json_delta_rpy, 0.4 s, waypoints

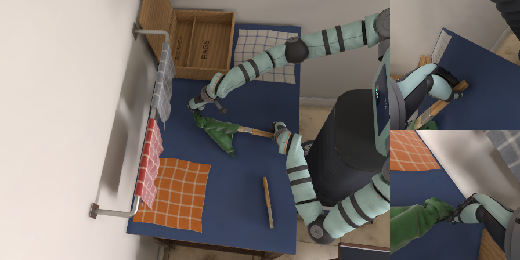R 699 -36 69, 0 0 -100, 98 17 0, 0, tips 9 41 104, 17 33 101, 1 48 108. L 396 21 28, 27 1 -96, -4 100 0, 10, tips 10 -28 105, 16 -50 105, 3 -51 106. Base. Camera 519 560 1364, 13 -37 -92, -99 -12 -9

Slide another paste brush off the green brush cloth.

{"right": {"position": {"x": 0.7, "y": -0.6, "z": 0.3}, "rotation": {"roll": 0.0, "pitch": -0.1, "yaw": 0.0}, "thumb": {"thumb_x": 7.6, "thumb_y": 28.8, "thumb_z": -16.0}, "index": {"index_x": -1.9, "index_y": -11.4, "index_z": -7.2}, "middle": {"middle_x": 3.2, "middle_y": -17.4, "middle_z": -9.6}}, "left": {"position": {"x": -2.0, "y": 0.5, "z": -0.5}, "rotation": {"roll": 0.0, "pitch": 0.0, "yaw": -0.3}, "grip": 0.00, "thumb": {"thumb_x": 6.0, "thumb_y": -31.0, "thumb_z": -15.0}, "index": {"index_x": 0.9, "index_y": 20.1, "index_z": -8.9}, "middle": {"middle_x": 1.0, "middle_y": 12.0, "middle_z": -5.0}}, "base": {"forward": 0.0, "left": 0.1, "turn_left": 0.0}}
